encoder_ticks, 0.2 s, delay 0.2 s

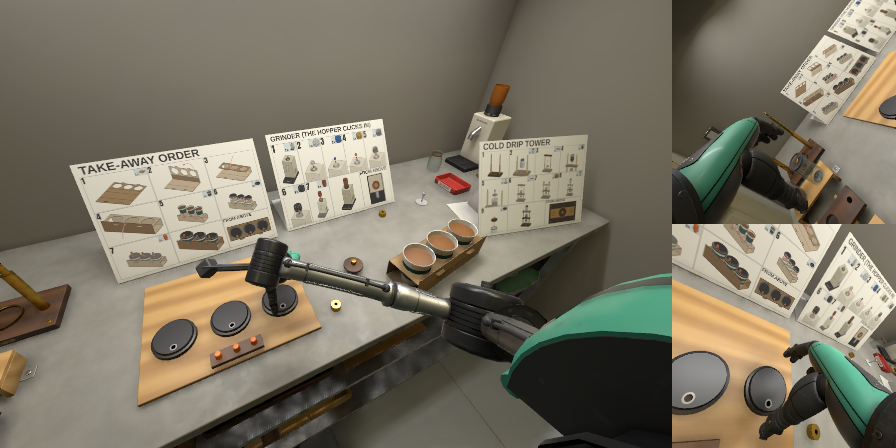R joints 41 28 -55 104 10 -92 73, 504 -102 70, -1 -1 -100, 93 -36 0, 96, tips 15 -12 123, 24 106 124, 6 106 125, -10 40 71, -21 38 65. L joints -22 39 44 130 69 -57 -25, 422 403 245, 47 3 -88, -83 35 -43, 96, tips 15 10 124, 21 -104 125, 4 -104 125, -12 -105 122, -28 -102 104. Torso joints 289. Base. Head -26 36. Camera 113 -39 575, 68 -36 -64, -44 -90 4
2509,2368,1418,3232,2156,1000,2881,96,15,-12,123,24,106,124,6,106,125,-10,40,71,-21,38,65,1794,2488,2545,3526,2833,1398,1759,96,15,10,124,21,-104,125,4,-104,125,-12,-105,122,-28,-102,104,289,0,0,2048,1747,2453

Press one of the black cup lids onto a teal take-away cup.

2500,2367,1414,3216,2148,1022,2884,96,15,-12,123,23,106,124,6,106,125,-10,40,68,-21,39,60,1794,2488,2545,3526,2832,1398,1759,96,15,10,124,21,-104,125,4,-104,125,-12,-105,122,-28,-103,103,289,0,0,2048,1748,2453
